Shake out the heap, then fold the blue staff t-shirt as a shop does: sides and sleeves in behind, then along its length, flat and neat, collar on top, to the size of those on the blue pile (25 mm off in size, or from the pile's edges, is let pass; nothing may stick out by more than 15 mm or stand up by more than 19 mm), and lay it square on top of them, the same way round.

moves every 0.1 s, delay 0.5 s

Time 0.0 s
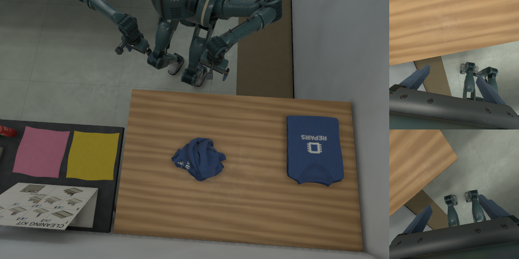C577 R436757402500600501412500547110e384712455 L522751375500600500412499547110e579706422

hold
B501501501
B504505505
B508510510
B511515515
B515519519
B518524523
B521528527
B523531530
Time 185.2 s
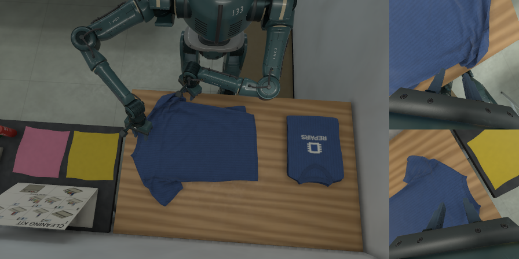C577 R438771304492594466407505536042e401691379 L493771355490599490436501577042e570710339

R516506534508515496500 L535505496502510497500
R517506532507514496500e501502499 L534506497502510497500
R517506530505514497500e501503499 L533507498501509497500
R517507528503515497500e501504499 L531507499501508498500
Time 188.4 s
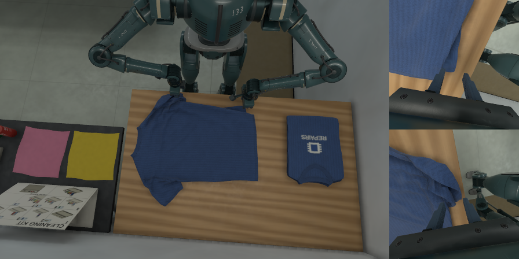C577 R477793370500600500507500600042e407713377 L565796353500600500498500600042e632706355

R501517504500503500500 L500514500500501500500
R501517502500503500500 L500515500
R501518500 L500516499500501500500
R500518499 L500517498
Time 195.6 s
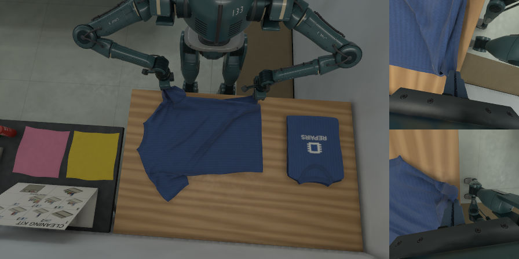C577 R465782373500600500490500600003e397701391 L580794362500600500502500600002e645702369

L502507501
hold
L500500500
hold
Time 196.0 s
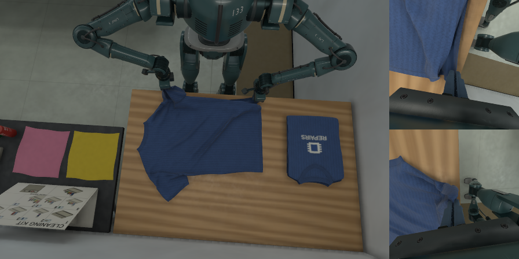C577 R465782373500600500490500600003e397701391 L583805363500600500502500600002e644708370

L500500500500500500528
hold
hold
hold
hold
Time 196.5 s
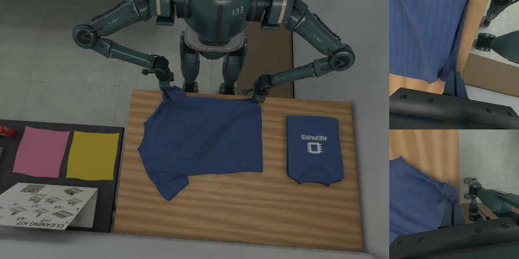C577 R465782373500600500490500600003e397701391 L583808364500600500502500600002e644709370

hold
hold
hold
hold
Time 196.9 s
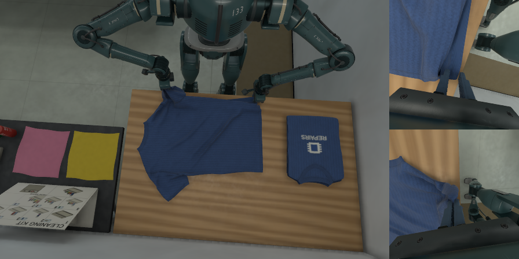C577 R465782373500600500490500600003e397701391 L583808364500600500502500600027e644709370

hold
L500491499
L500481499
L499473498500499501500
L499469496500497501500
L497468491500494500500
L494469487500493500500
L490472483500492500500e497488491
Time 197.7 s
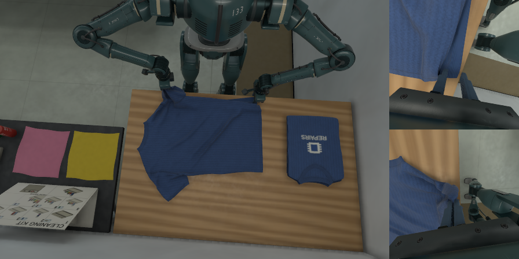C577 R465782373500600500490500600003e397701391 L583806364500600500502500600030e644708371

L487474478500492500500
L484476472500492500500
L482478468501492500500
L480481464501492500500
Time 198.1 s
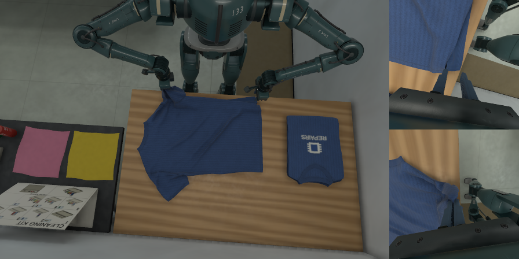C577 R465782373500600500490500600003e397701391 L583793362499600500497500600030e648703374

L478483461500493500500
L480488467500494500500
L485492475500495500500
L492497486
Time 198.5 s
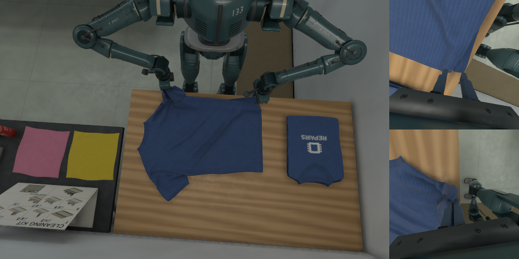C577 R465782373500600500490500600003e397701391 L577782352499600499485500599030e645698368

hold
hold
hold
hold
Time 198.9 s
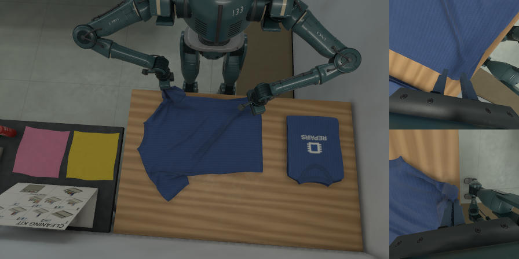C577 R465782373500600500490500600003e397701391 L569775338499600500476500597030e637696358

hold
L501501501
hold
hold
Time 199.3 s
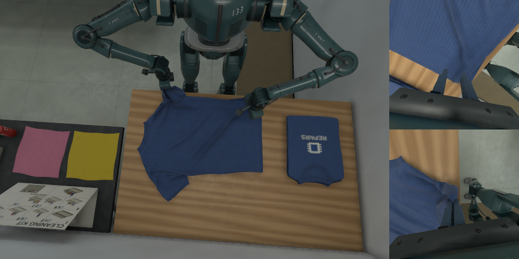C577 R465782373500600500490500600003e397701391 L566773333499600500473500596030e634696356

hold
R500500500500499500500
R502500499 B500498498
R505500498 B500497496
R507500498500499500500 B501495495
R509500498500498500500 B501494493
R511500497500498500500e509502484 B501492491
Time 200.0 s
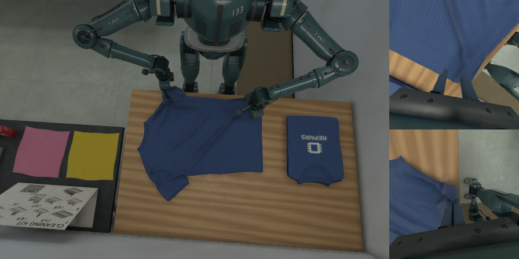C577 R465782373500600500490500600003e397701391 L566774334499600500473500596030e635696356

R513500496500498500500 L500500500 B501491489
R515500496500497500500 B502490488
R517500496500497500500 B502489487
R519500495500497500500 B502487486
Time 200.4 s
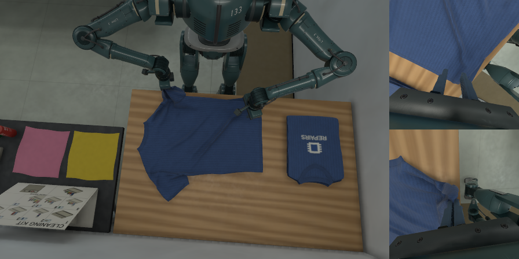C577 R465782373500600500490500599003e396702389 L564773333499600500474500596030e633696355

R521500495500497500500 B502486484
R522500495500497500500 B502486483
R523500494500496500500 B502485482
R523500494500496500500 B502484481
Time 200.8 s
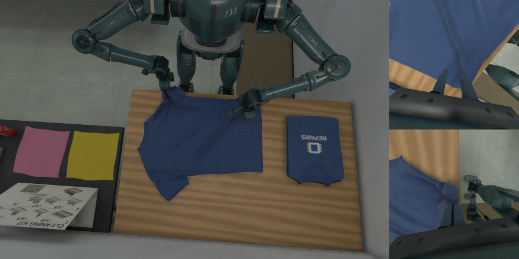C577 R465782373500600500490500599003e395704386 L558774332499600500476500597030e626696351

R524500494500496500500 B502484481
R524500494500496499500e523503477 B502484481
R525500494500496499500e522502478 B502484481
R524499494500496500500e522505480 B502484481
